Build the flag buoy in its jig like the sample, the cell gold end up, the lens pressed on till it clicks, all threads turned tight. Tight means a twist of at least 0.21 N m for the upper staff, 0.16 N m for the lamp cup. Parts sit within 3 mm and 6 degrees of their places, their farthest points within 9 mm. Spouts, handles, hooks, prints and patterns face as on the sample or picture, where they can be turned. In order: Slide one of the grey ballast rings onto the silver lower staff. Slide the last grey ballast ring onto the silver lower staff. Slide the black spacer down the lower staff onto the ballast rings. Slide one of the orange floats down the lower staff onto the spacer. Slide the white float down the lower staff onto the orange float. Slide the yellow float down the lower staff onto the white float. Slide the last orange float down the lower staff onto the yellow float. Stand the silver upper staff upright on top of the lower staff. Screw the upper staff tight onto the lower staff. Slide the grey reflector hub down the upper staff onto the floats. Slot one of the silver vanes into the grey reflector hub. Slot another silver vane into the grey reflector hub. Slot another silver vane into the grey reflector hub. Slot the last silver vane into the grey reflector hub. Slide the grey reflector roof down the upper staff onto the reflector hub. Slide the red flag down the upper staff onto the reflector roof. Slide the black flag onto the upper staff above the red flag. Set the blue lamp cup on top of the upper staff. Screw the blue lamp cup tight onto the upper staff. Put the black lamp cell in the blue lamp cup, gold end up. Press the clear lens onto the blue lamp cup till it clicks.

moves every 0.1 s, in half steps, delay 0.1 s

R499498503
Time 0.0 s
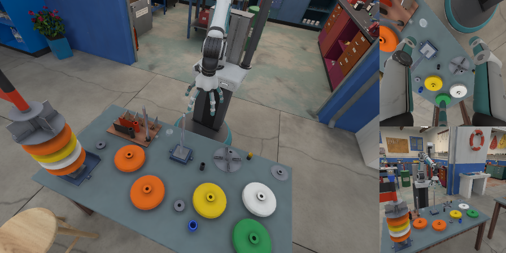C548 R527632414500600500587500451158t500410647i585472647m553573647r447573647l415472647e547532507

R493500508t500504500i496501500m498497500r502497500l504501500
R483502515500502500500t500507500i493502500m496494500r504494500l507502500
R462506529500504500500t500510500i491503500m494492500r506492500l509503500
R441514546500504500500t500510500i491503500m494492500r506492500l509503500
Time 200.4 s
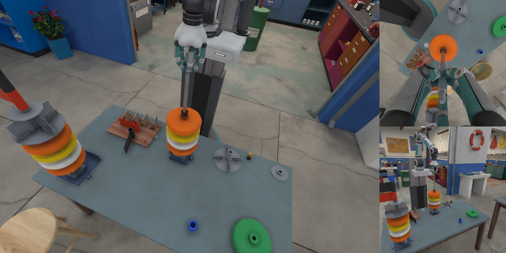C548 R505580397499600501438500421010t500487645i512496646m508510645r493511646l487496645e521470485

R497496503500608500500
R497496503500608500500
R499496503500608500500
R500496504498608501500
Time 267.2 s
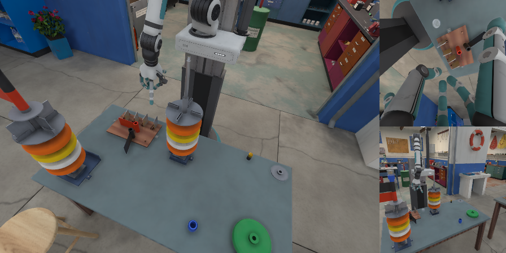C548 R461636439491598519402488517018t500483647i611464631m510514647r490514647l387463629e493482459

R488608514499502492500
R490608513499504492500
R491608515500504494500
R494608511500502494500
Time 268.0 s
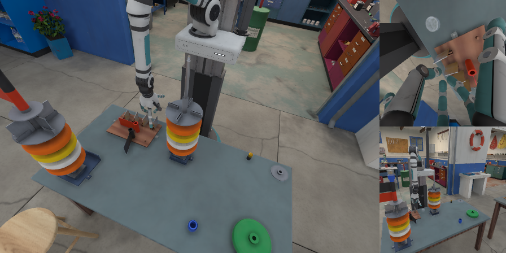C548 R457682443504598520402499521018t500483647i611464631m510514647r490514647l387463629e465520440

R501526502
R500510500
R500504500
R500500500499500498500
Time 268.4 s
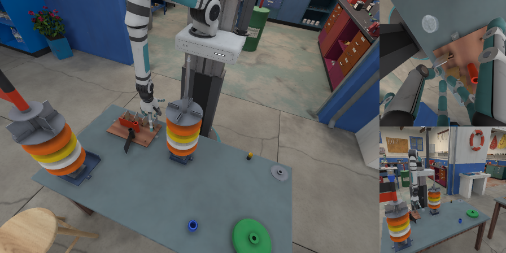C548 R457689443505598520402500521018t500483647i611464631m510514647r490514647l387463629e462527438

hold
R499498503
hold
hold
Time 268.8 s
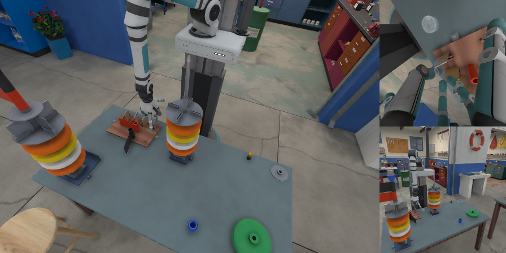C548 R457689443505598520402501521018t500483647i611464631m510514647r490514647l387463629e462527438

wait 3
R503500501
hold
hold
R501498502
hold
R501500502
R504510505501502502500
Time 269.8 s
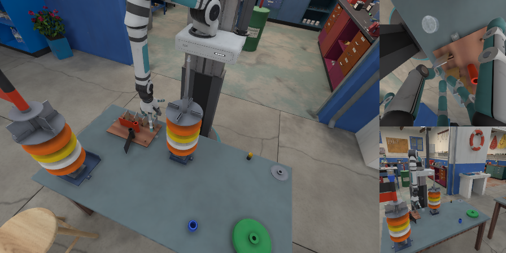C548 R457689443505598520402501521018t500483647i611464631m510514647r490514647l387463629e462527438

R509520505501504502500
R509530505
R506536504498502501500
R504538505498502501500
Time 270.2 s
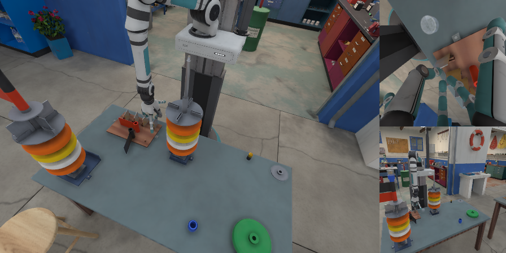C548 R459695444505598521403500523018t500483647i611464631m510514647r490514647l387463629e461533437

R502534504
R501532502
R500530500
R501524502
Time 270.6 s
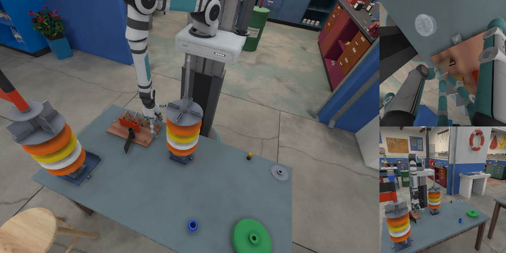C548 R459701444505598520403500524018t500483647i611464631m510514647r490514647l387463629e460538436

R500516500t500502500m499498500r501498500
R501508502t500505500m497496500r503496500
Rt500505500m497496500r503496500
R500500500t500505500m497495500r504495500
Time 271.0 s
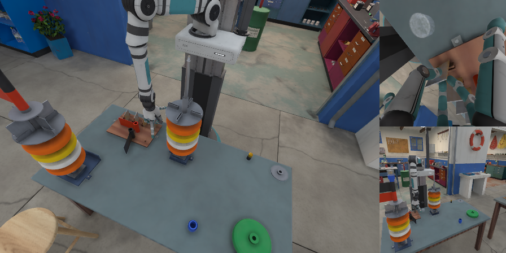C548 R459706444505598520403500524014t500485647i611464631m509513647r491512647l387463629e459542435

Rt500505500m497495500r504495500
Rt500505500m496495500r504495500
R501498502t500506499m495494501r505494501
Rt500503498m496496499r504495499l501501501
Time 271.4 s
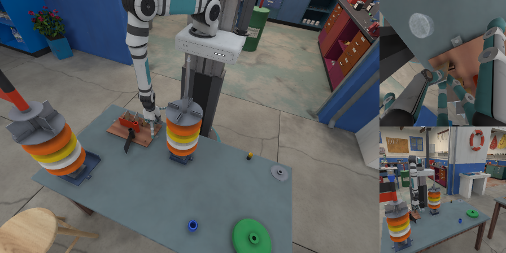C548 R459706444505598520403500524004t500491647i611464631m507508648r494508648l387463629e459543435

Rt500505496i500501500m495495494r505494494l502501502
R501498502t500509494i496501503m493493492r507492491l505502505
R501486502i494502505l506502505
R501470502t500508495i494502505l506502505
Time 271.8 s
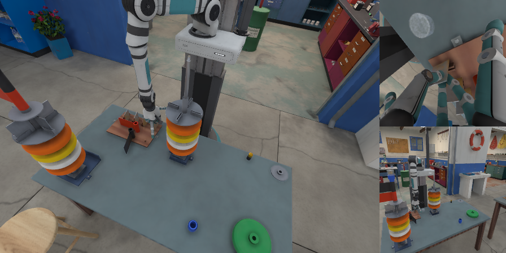C548 R459705444505598520403500524001t500492646i606465635m506507648r494507648l390464632e459542435

R501450502500498500500i497501503m494493494l506502505
R503434501500494500500i498501501r506492494l506502505
R504412500502488499500t500507496l506502505
R505396502503480501500i497501502l504501503
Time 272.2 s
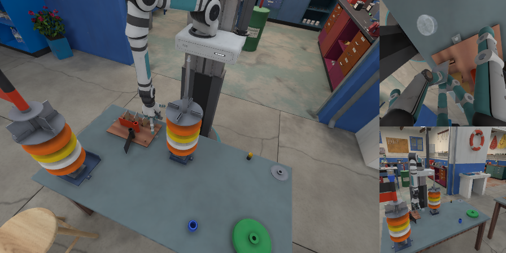C548 R459696444504598520402500522001t500493646i601467639m506507647r494507648l396466637e461533436

R507388501503476501500i494502503
R507386501502476499500
R506386500502476499500
R506386500503474501500i495502503r506493495
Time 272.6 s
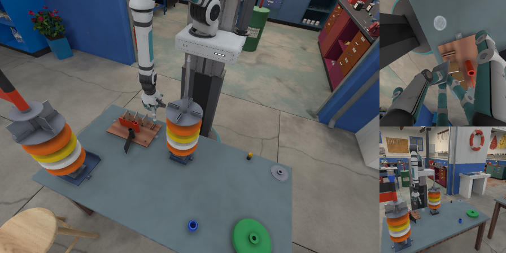C548 R460670444500598521400499504001t500493646i594469642m506507647r494507648l400467640e473505444

R506388500503474501500
R507388497502476499500
R510388494502476499500
R515388489501474502500
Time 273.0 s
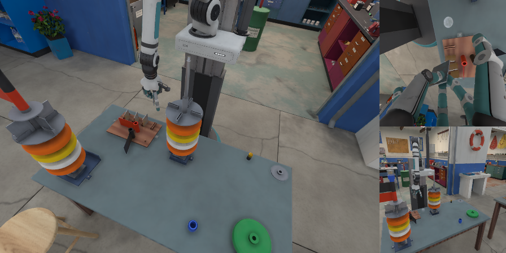C548 R461649443496598522401498488001t500493646i591471645m506507647r494507648l400467640e484491452

R523392482501472502500
R533396475502472499500
R545404466502474499500
R556412462503474501500
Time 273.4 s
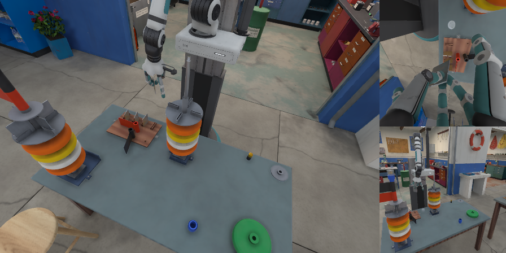C548 R466626439490597521405498468001t500493646i590471645m506507647r494507648l400467640e502476467

R565420458503474501500
R576430458500474500500
R583440461500472500500
R592450466500472500500
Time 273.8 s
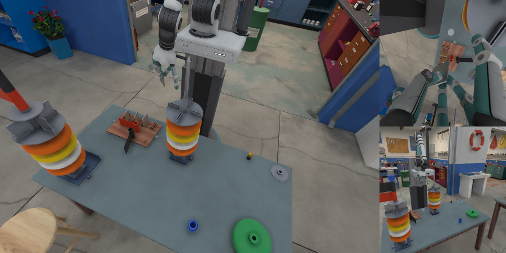C548 R482607429485597519415497448001t500493646i590471645m506507647r494507648l400467640e518470482

R601462471500472500500m493492494r505493495
R603474472500470500500
R602490464502468499500
R597504451502468499500
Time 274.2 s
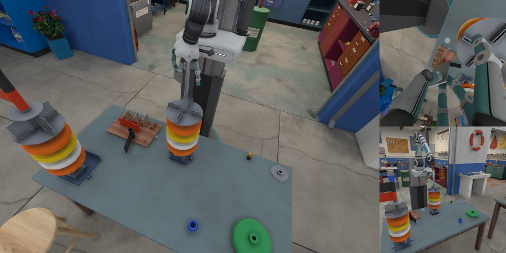C548 R501600424480597516427496432001t500493646i590471645m506507647r494507648l400467640e522469487

R579518430500468500500
R557528414500468500500
R536532403500472500500
R521532405498474501500
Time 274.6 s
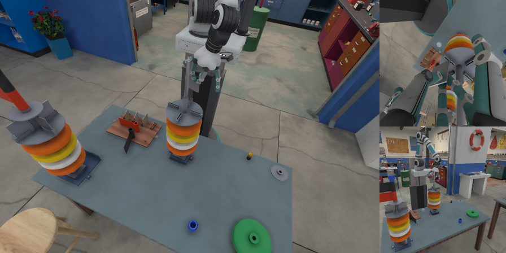C548 R518603410476596512445496417001t500493646i590471645m506507647r494507648l400467640e525471475

R510526420497480499500
R503520440497484499500
R500510463498490501500
R499504481r505494496
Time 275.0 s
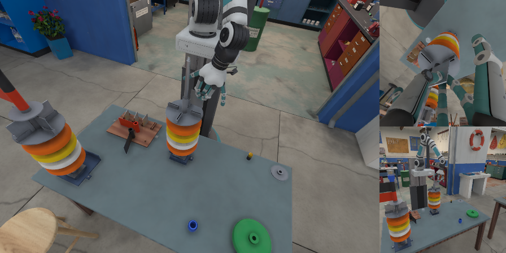C548 R521609392474596508458496409001t500493646i590471645m506507647r494507648l400467640e527476460

R500500494
R499500498499498498500
hold
hold
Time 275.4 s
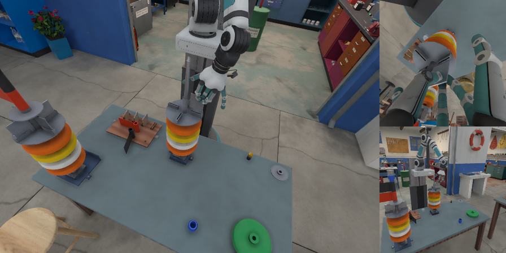C548 R521609389474596507461496408002t500493646i590471645m506507647r494507648l400467640e528478458

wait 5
R497498503
R495498504
hold
hold
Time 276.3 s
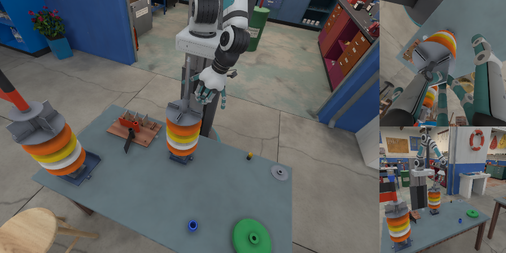C548 R521609389474596507461496408002t500493646i590471645m506507647r494507648l400467640e528478458

Rt500508495m492492493r505495496
hold
R498502505498500501500
R496508506
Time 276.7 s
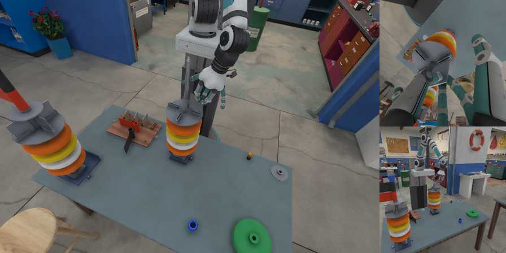C548 R521609389474596506461496408002t500493645i590471645m506508647r494508648l400467640e528478458

R494512507498498501500
R492512508
R494512507498498501500
R496512506
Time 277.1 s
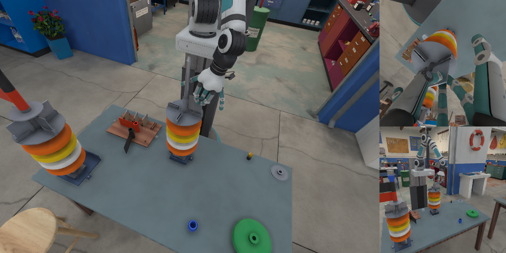C548 R520613390473596505462494408002t500493645i590471645m506508647r494508648l400467640e527478457

R500514504
R499512503
R499512503
R499512503
